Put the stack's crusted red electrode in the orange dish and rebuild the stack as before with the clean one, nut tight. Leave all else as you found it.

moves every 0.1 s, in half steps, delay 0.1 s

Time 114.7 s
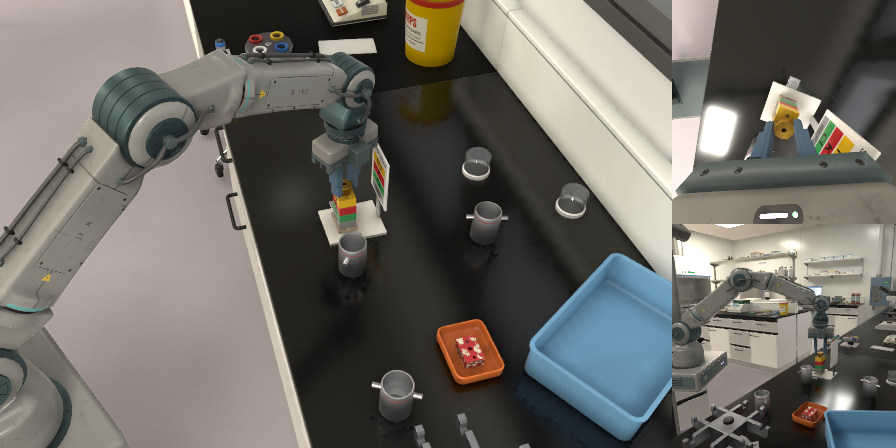C546 R503711472501600501579499562027e442627414

R498500501497588503500
R498500501500582503500
R498500501500556503500
hold
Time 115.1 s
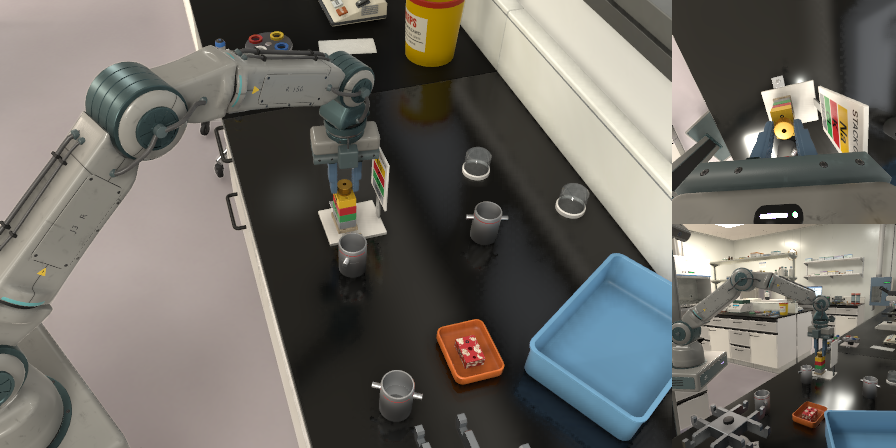C546 R503711472501600500600499508028e439627418

hold
hold
R497500497498528501500
R497500497498552501500
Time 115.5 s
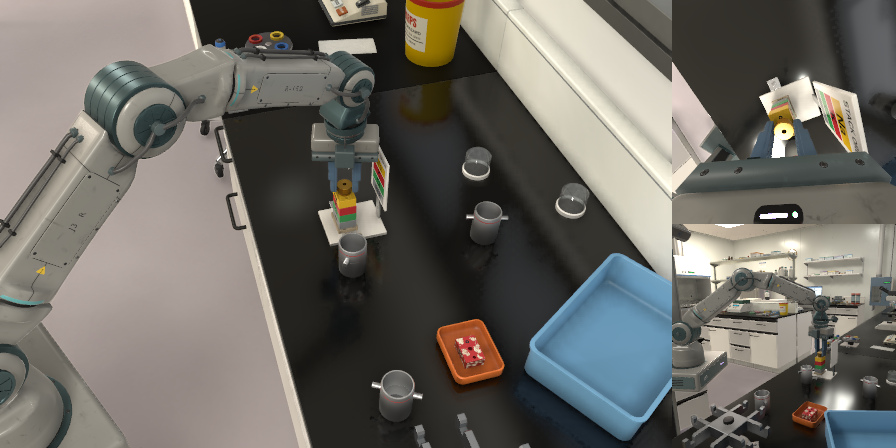C546 R503711472500600501600500498027e439627418

R497500497498546501500
hold
hold
hold
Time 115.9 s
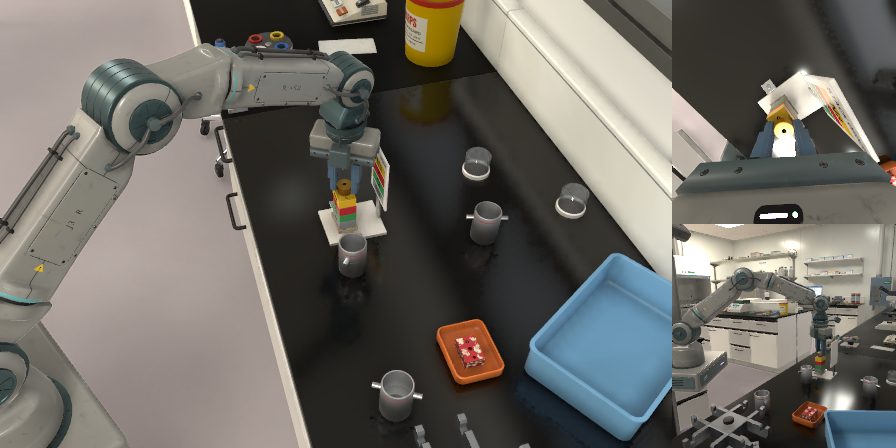C546 R503711472501600501597499474027e437627419

R499500498500516503500
R499500498500526503500
R499500498498522501500
R499500498498512501500
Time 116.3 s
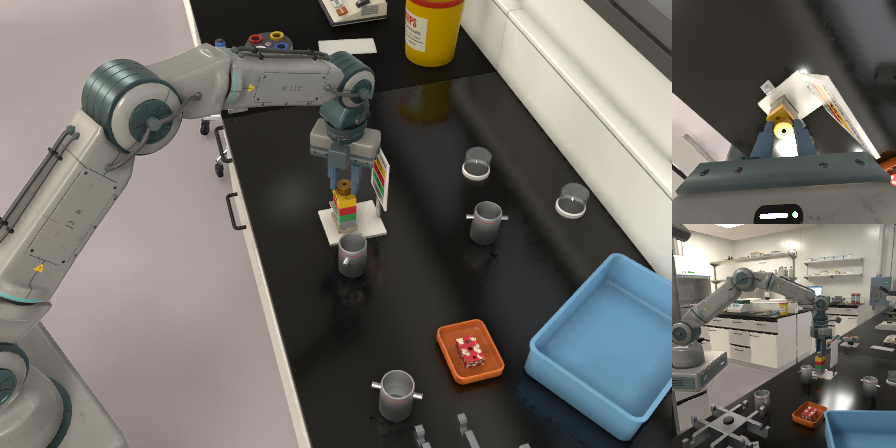C546 R503711472500600501594500467027e437628420

hold
hold
R499500498500504500519
hold
